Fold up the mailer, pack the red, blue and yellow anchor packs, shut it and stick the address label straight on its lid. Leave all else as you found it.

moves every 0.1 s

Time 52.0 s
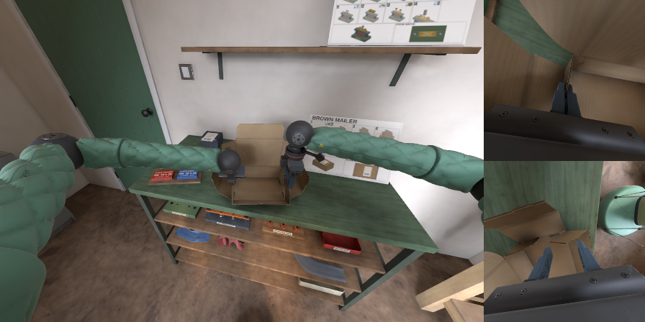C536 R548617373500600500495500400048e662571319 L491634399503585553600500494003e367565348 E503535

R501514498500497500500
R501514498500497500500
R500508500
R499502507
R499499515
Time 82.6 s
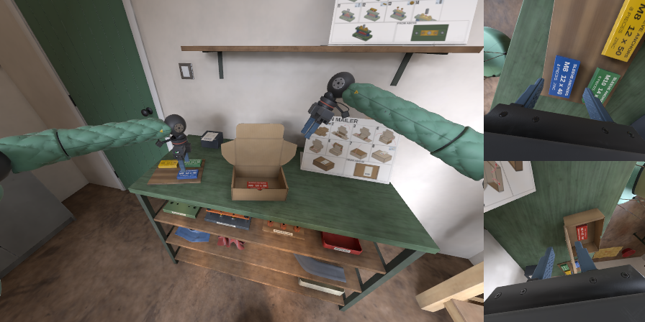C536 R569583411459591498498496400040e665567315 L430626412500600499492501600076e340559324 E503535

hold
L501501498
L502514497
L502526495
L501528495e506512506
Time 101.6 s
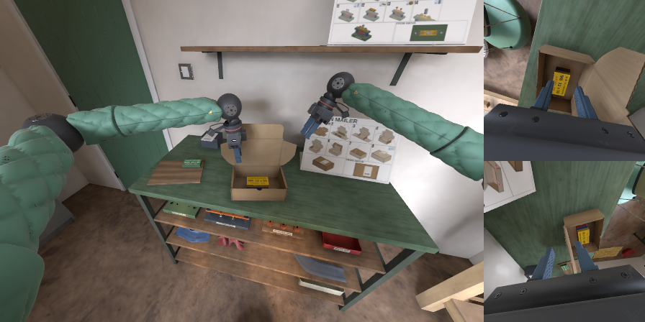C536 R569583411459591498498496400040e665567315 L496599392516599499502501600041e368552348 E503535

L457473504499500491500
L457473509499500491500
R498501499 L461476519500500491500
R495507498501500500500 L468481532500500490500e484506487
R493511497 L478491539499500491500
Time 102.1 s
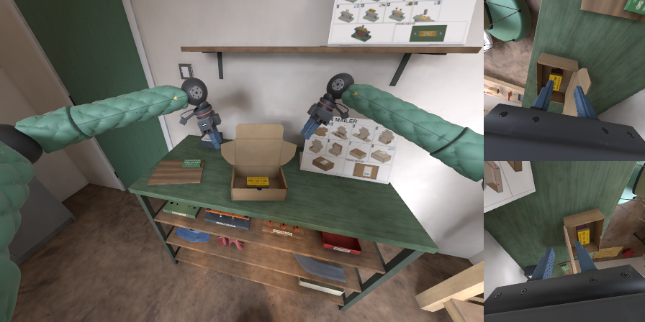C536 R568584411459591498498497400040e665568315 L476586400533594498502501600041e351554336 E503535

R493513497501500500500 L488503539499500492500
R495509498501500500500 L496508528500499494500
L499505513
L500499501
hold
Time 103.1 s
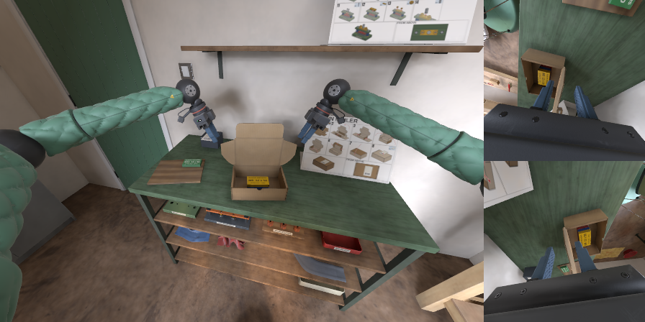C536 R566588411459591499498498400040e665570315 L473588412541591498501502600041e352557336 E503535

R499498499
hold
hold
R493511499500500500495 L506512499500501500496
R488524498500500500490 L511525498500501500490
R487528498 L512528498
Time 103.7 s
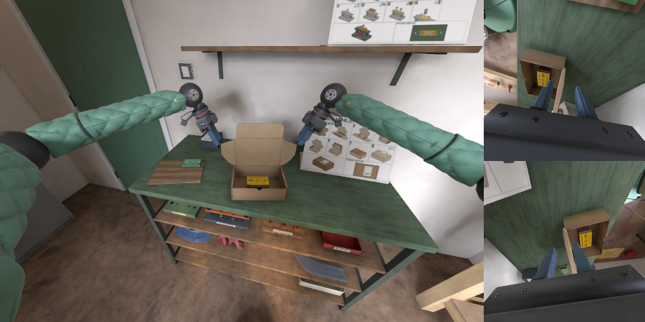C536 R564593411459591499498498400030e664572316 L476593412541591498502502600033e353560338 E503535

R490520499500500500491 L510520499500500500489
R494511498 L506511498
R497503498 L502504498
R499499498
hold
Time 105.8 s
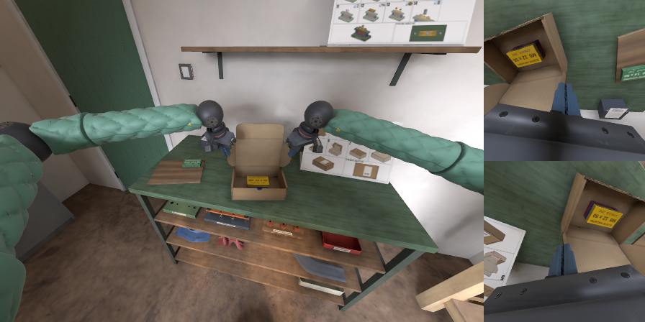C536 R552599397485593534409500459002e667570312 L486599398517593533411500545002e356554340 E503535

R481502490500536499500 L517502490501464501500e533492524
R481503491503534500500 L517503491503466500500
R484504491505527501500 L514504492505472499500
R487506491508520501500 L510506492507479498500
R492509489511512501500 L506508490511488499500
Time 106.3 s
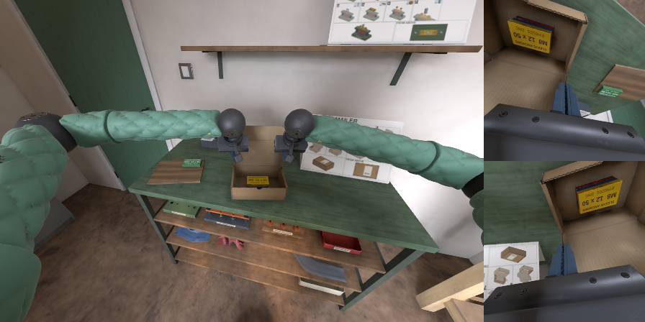C536 R545601393503588547400499507002e659571321 L493601394499588547400501497002e369551349 E503535

R496511487514504500500 L501511487514495499500
R499513486516499499500e509512488 L499513486517500500500
R500515487517498499500 L498514486518502501500
R500516488518498499500 L498515488518502501500
R500517489518498499500 L498516489518502501500e501516502
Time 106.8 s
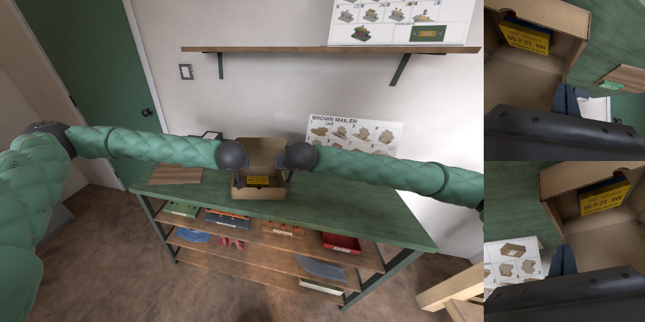C536 R545608387503568573400498506002e664578315 L493609388500569573400502498002e368557349 E503535

R499516490516499499500e503513492 L499515491516501500500e503515502
R499513492513499499500e503516492 L499512493513500500500e505514503
R499508495507499499500 L499507495508500500500
R499502497502500500500
hold
R499500499
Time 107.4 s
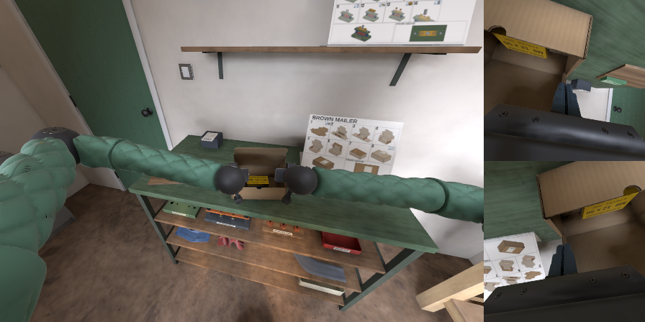C536 R545613385503555583400498505002e666584311 L493613386501555583400502499002e369561350 E503535

hold
hold
R499500499499500500500 L499498498
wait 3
R499500499499500500518
hold
hold
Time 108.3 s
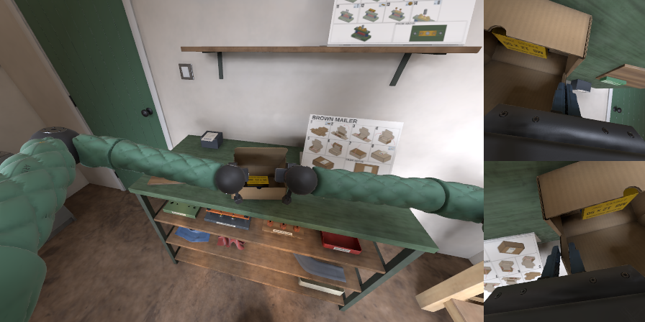C536 R545613385503556583400498505018e666584311 L493613386500556583400502499002e369561350 E503535

R499498499
R499493492500500500506
R499486481
R504476475496493497504
R512467475490482491500
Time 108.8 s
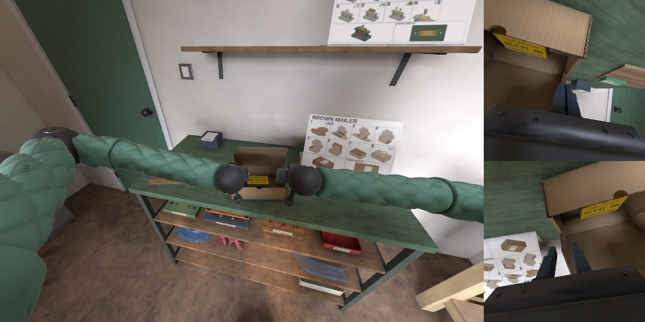C536 R546608379500558582400499501030e668582308 L493613385500556583400502499002e369561350 E503535

R518464482485473487520e531452465 L500498498
R517465490482469486500
R511468499482469487500
R506471506482469487500
R504473511482469486500
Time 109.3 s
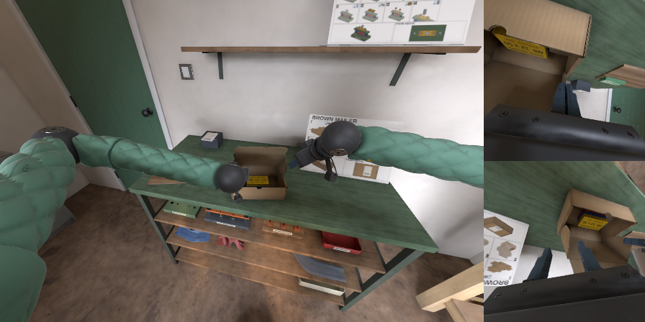C536 R553592376481581556415515449050e678561297 L493613386500557582400502499002e369561350 E503535

R503474513482469486500
R503475513482468487500
R502475514482468487500e477481533
R497478515483469486506e468481542
R488480518483469486500e458481551
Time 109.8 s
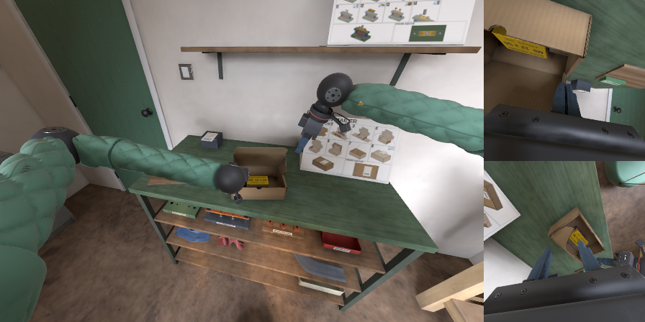C536 R554580383483597515460507409053e669550310 L493613385500557582400502499002e369561350 E503535

R476487521484471487500
R463492524486474488500
R454501523490481491500
R449508519495490495500
R459510512498497498500
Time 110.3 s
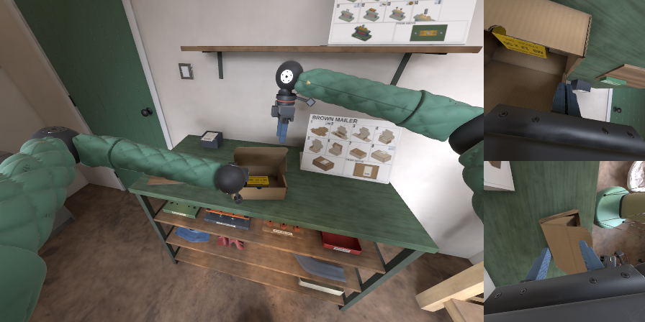C536 R536578395499599490498490401056e643545335 L493613385500556583400502499002e370561349 E503535

R479505504
R496500500501500500500
R501498498
hold
hold
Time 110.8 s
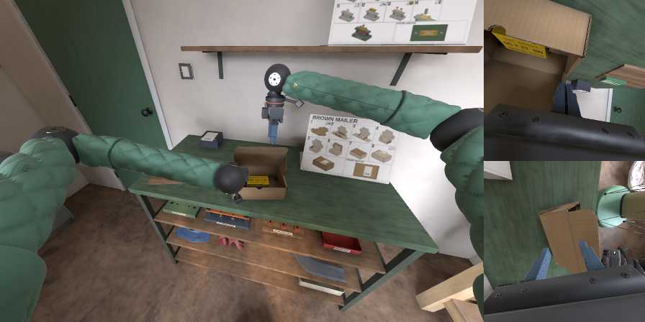C536 R530580396500599490498490401056e638545339 L493613385500556583400502499002e369561349 E503535

R494507488
R489514478e500507501
R487517476
R488515481
R489517486
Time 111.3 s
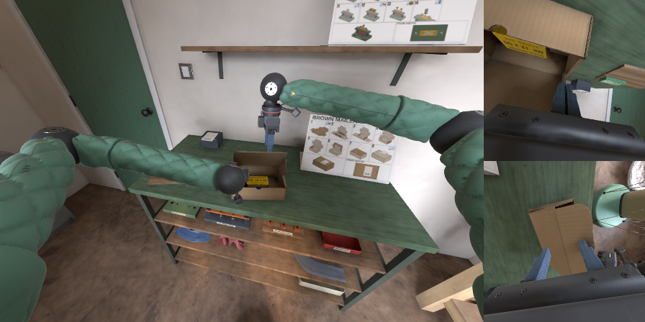C536 R526586388500599490498490401055e639547339 L493613385501556583400502499002e369561349 E503535

R490519489501500500500
R493518493507500500500
R496514496514500500500
R499511499519501500500
R500509501521501500500
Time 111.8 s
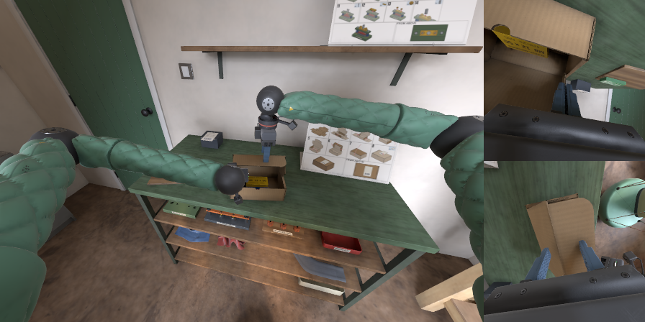C536 R523594385501600506499506400056e641549338 L493613385501556583400503499002e369562349 E503535

R500509502518501500500
R500508503513500500500
R500509505505500501500
R500509505499500501500 L500498499500500501512
R500505502501500500500 L499500497501501502500
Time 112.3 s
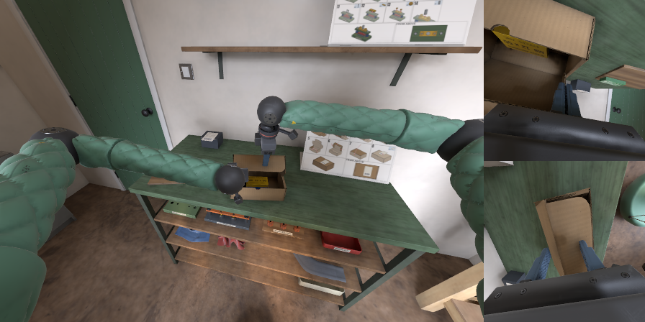C536 R523597387500598522499522402056e643551336 L493613386501556583400503499002e369562350 E503535

R500502499506500500500 L498502493502503503500
R500499496 L498504484500502502500
R500496496501501500500 L497507477497501500500
R501495497498501500500 L490509480494501492500e480512485
R500497499498500500500 L481510490493501484500e458516469
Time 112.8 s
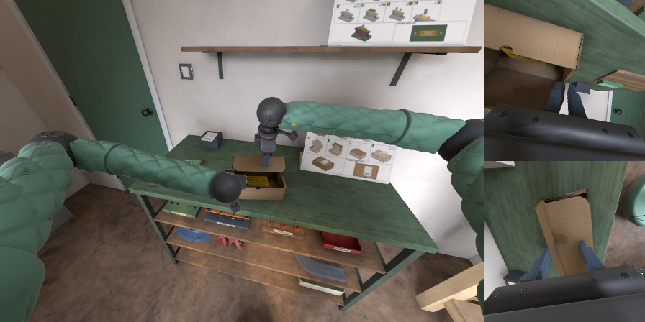C536 R523597386501597525498525403056e643550336 L492616379502557582400502502014e365564347 E503535

R500498499499500500500 L482511503494501479500e453517464
R499499500 L489512512495501479500
L497514513497501487500
L500513509499500495500
L502508503500500499500
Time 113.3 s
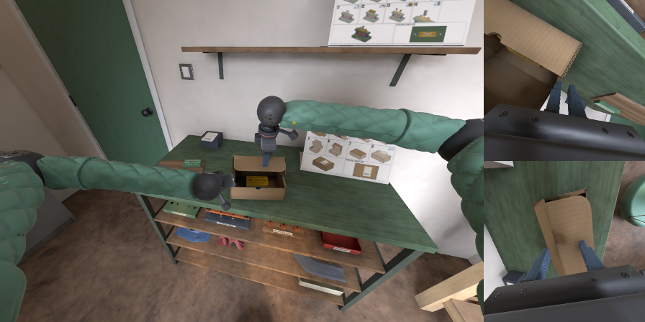C536 R523597386501597523498523403056e644550336 L486623383521560577405531502014e351572335 E503535

hold
hold
R501500500
R501501500
R499506502504501500500
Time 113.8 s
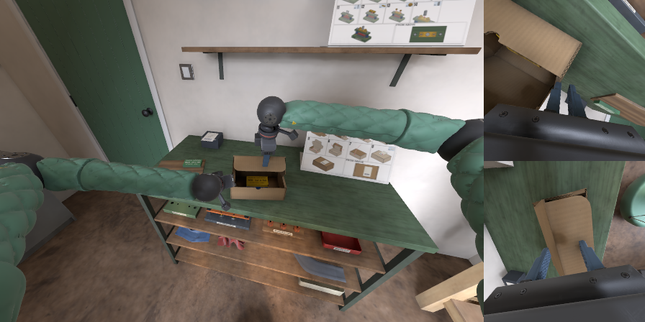C536 R524597386501597523498523403056e644550337 L486623383521560577405532502014e350573335 E503535

R497512504506502500500e497507503
R497516504500502501500e495507504
R499517504493501501500e494510505
R500518503
R500517501500500500500
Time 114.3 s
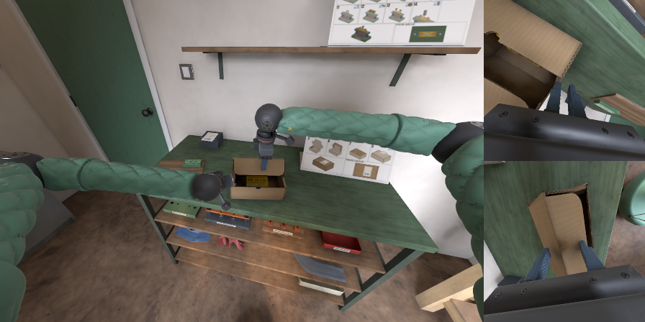C536 R522604388501598520497520402056e642553338 L486623383521560577405532502014e350573335 E503535

R501516497507500500500
R501516494512500500500
R502518494515501500500
R502518494516501499500 L502503499
R502518495517500499500
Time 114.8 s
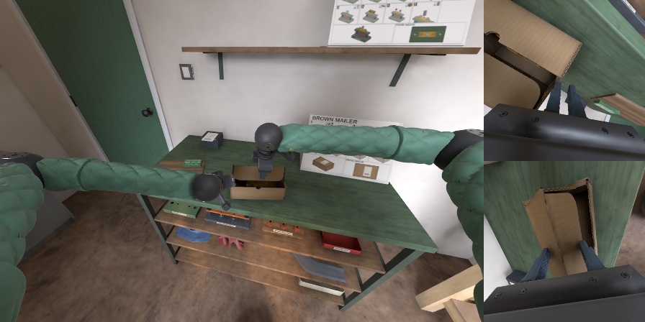C536 R522612385502592540496540408056e644558337 L486623383521560577405532502014e350573335 E503535

R501518494515500499505 L501501499
R501513492500500500500 L497491497e498492499
R501509489485500501517 L489479497500501503500e490484493
R500503488479500501500 L470472502502508511500e474471477
R500502485481500501506 L453473509505516520516e460464461
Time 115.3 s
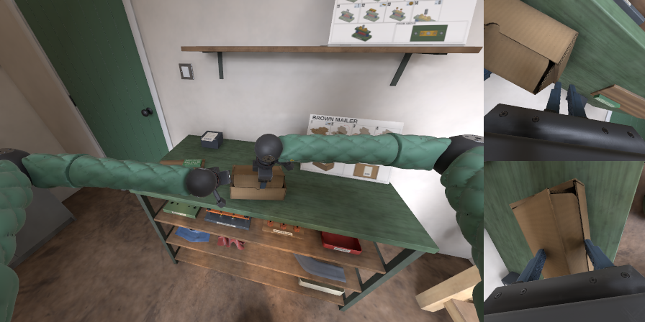C536 R522619380501593535497535407074e644561335 L480617383521561577403525506014e344566329 E503535

R499503485482500501500 L451478526506520525500
R500505488483500501500 L462485542506520526500e483471479
R501507494483500501500 L477492557505520527500e502474500
R502509497484500500500 L489496563505520527500e513474514
R502508499488500500500 L495497564505520526500e522475522
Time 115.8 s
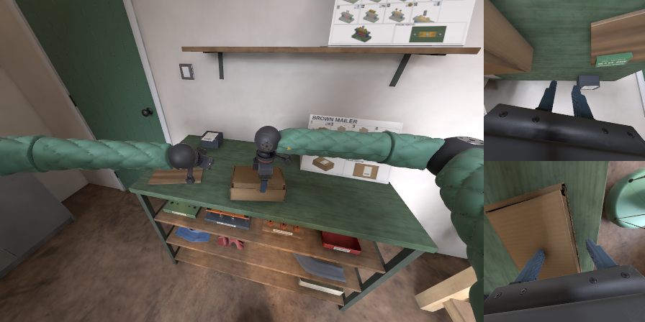C536 R522621376500600507497507400080e643563337 L463611406520562576411479541030e337550321 E503535

R502506499493501500500 L495497564505520526500e523473523
R501505497 L495498562505521526500e527476525
R501502498499500500500 L495496563505521527500e531474527
L495497562504521526500e535474528
R501501499 L494497564504521526500e539474529
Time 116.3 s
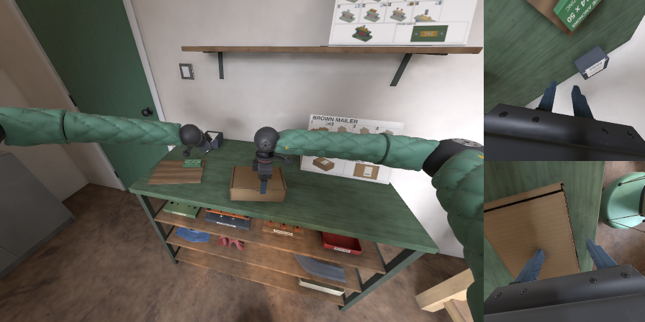C536 R522623376500600501496501400080e643564337 L460611440518565574451441564030e350535332 E503535

L490499563505522526500e540476528
L483501558505522525500e536482524
L468506547505522525500e516505514
L458510533505520523500e499521505
L466509517503513515500e497519503
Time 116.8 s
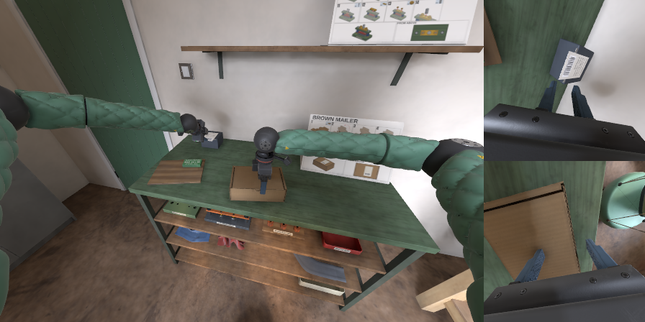C536 R522624375500600501497501400080e642564337 L446613468517567572508426567030e358531338 E503535

hold
hold
hold
hold
hold
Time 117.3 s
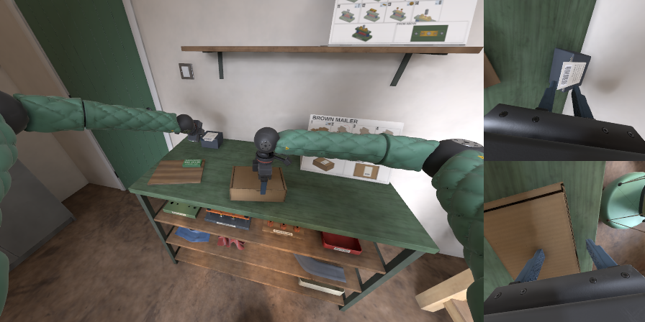C536 R522624375500600501496501400080e642564337 L443614469517567572515426565030e358532337 E503535

hold
L502499498
hold
hold
hold
R500487499 L503507508
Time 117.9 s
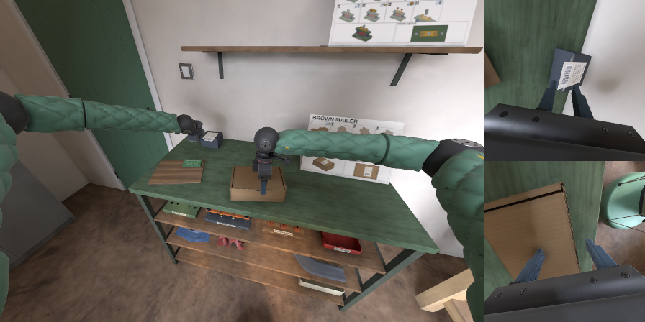C536 R522624375500600501496501400080e642564337 L444614469517567572515426566030e358532337 E503535

R503477500500497500460 L505516517
R519477505500483500460 L507519520
R538488510499467500460e524493482 L505515516
R547492512499459501475 L505509510e519509515
R548492513500457500500 L503505506501500500490
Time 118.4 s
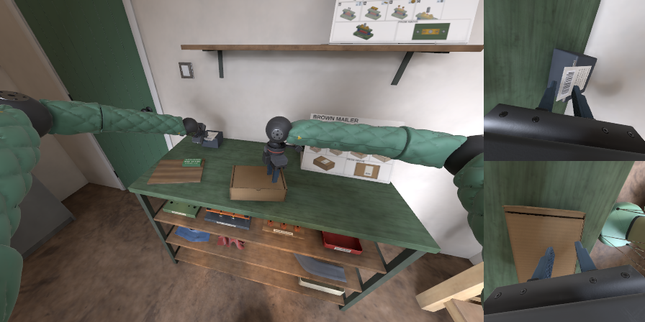C536 R534615379500600500535500406032e651558329 L446622477517567572515426566030e365537343 E503535

R548492513501456500500 L502499505
R547494512500457500500 L501500504500500500470
R546493513500457500500 L501496504
R545493514500457500500 L501495503
R546494514500457500500 L500502501
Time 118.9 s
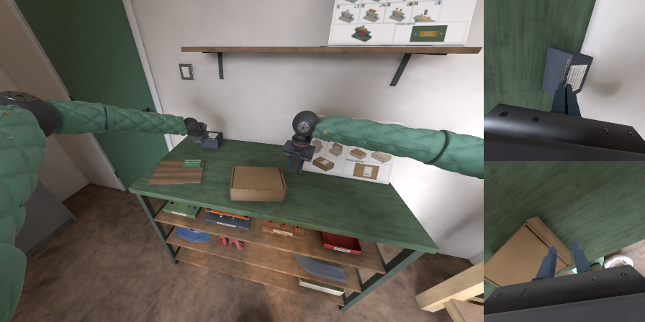C536 R559613387499600500591501458030e664559317 L446621481517566573515425564002e366537345 E503535

R543494513500460500500e514500484
R528496508500474499500e507498491
R510497503500489499500
hold
R498498500
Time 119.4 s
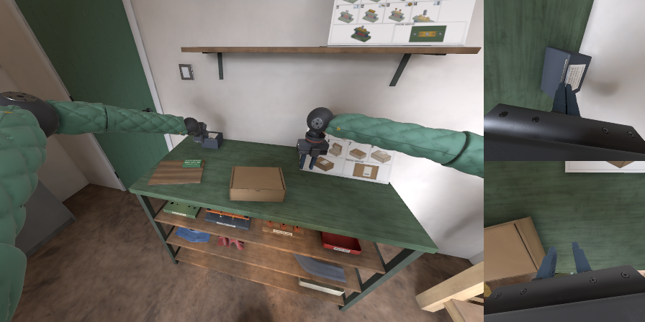C536 R570612391500600500600500496030e669558311 L446621481517565574515424564000e366537346 E503535

hold
hold
hold
R499498499
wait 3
L500500498
L500493498
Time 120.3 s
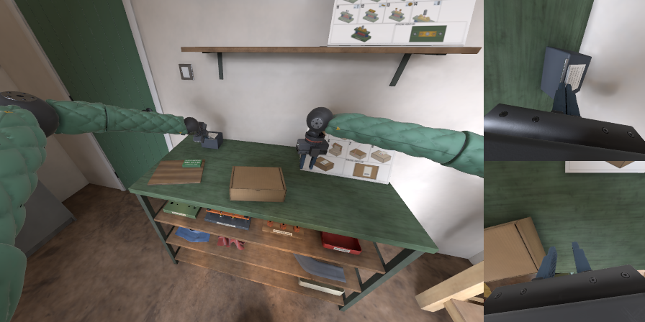C536 R570612391500600500600500495030e669558311 L446620481517566574515425564000e366537345 E503535

L500484498
L500476499
L501474500
L501473503e513490506
L501473506
